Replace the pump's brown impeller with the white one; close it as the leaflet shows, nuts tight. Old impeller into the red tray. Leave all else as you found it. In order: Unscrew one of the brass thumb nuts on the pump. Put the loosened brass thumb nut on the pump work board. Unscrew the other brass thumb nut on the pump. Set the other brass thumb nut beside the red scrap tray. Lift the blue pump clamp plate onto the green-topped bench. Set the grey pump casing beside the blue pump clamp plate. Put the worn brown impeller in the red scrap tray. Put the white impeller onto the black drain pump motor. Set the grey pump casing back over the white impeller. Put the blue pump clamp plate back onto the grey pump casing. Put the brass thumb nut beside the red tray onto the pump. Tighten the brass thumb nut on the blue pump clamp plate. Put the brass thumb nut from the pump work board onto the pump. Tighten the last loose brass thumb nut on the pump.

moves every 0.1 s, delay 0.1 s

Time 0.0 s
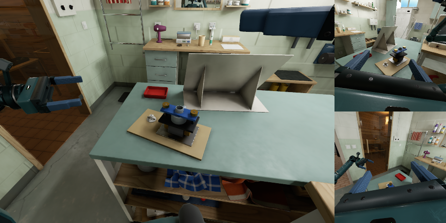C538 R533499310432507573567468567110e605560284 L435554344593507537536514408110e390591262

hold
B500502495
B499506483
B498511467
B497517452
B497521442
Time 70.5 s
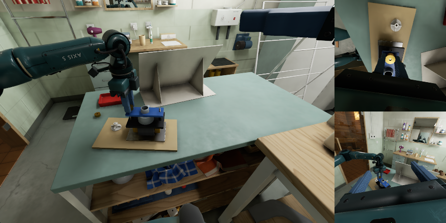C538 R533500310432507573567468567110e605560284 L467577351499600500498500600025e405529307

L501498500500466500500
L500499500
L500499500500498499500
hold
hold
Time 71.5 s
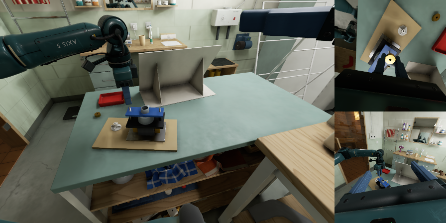C538 R533500310432507573567468567110e605560284 L466566353500600500471500596025e406523307

L476496544500522501500
L472504552500530501500
L471508552501534500500
L474516547501536500500
L477526541501535501500
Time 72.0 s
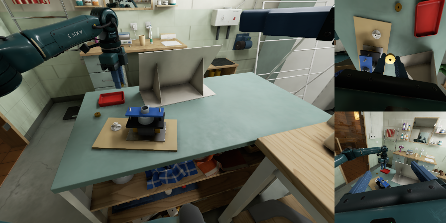C538 R533500310432507573567468567110e605560284 L452568378500600499527501596025e417526313

L483536531501533501500
L488542521501531501500
L493545512502528501500
L497545505501524500500
L499544502500519500500
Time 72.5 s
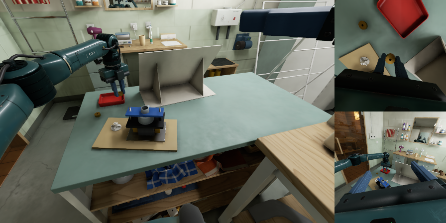C538 R533500310432507573567468567110e605560284 L446590389499600500574501568025e425537316

L500541501500514500500
L500534500501508500500
L500525500
L500518500
L500512500
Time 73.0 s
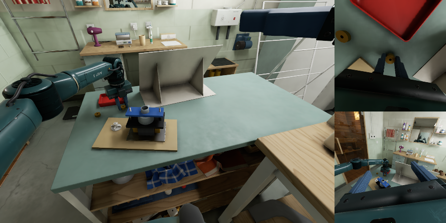C538 R533500310432507573567468567110e605560284 L446607389499600500582500557025e425545316

L500506499
hold
hold
L500504500499500500539
hold
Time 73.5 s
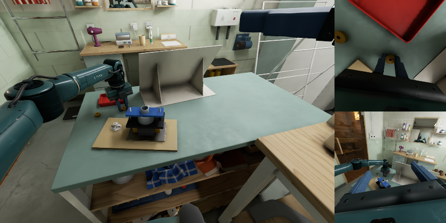C538 R533500310432507573567468567110e605560284 L446608389499600500582500557030e426546317

hold
hold
hold
hold
hold
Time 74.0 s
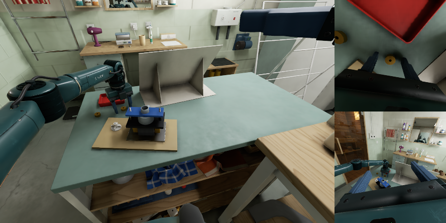C538 R533500310432507573567468567110e605560284 L446609389499600500582501557064e426546316

hold
L500494500
L500485500
L501473500500504499500
L502464499500511496500
L503456499501522492500
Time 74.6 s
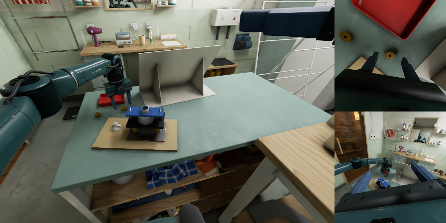C538 R533500310432507573567468567110e605560284 L447598389502600500586498551064e424541316

L504452498502534487500
L508452494505543484500
L512455487509547482500
L518461480513549481500
L522471473516549480500
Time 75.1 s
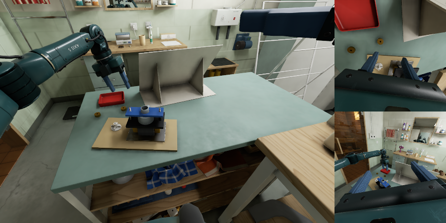C538 R533500310432507573567468567110e605560284 L452573383532595499591469472064e414534312

L526480468519548480500
L528488464523546480500
L530493461526543480500e466520477
L532497457529541480500e469520477
L532501457527535481500
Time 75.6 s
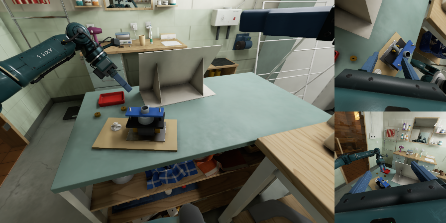C538 R533500310431507572567468567110e605560284 L468567363563577497522478405064e395543301

L528505461522526485500
L521510472515516490500
L512516485506507496500
L504515495501502499500
L501508499
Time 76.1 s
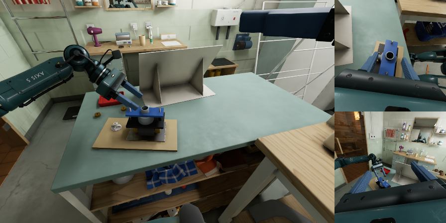C538 R533500310432507573567468567110e605561284 L477572350574567496494501400064e389550295

hold
hold
hold
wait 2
L500508500
L500516500
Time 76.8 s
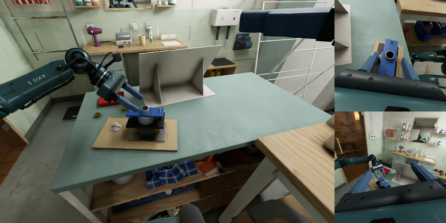C538 R533500310432507573567468567110e605560284 L477574350574567495493500400064e389551295

L500518500
L500515500
L500509500
hold
hold
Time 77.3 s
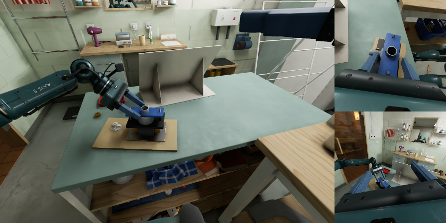C538 R533500310432507573567468567110e605560284 L477580350574567495494500400064e389553294

L500500500
L500500500500500500460
L500500500500500500460
L500500500500500500460
L500500500500500500460
L500500500500500500460
L500500500500500500490
